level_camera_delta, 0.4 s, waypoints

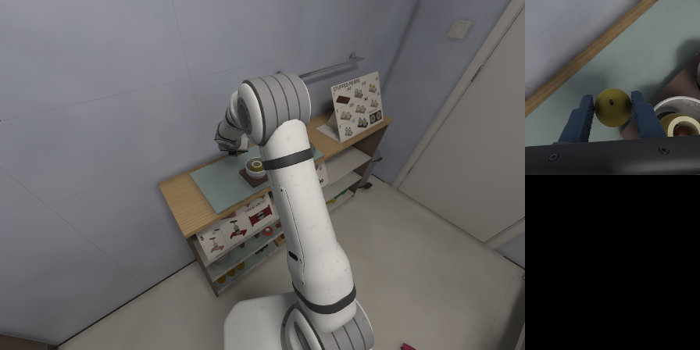R -108 545 713, 3 77 64, 100 1 -7, 41. Camera 1472, 0 70 72, 100 0 0

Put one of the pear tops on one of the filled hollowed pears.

R573512464500507500498
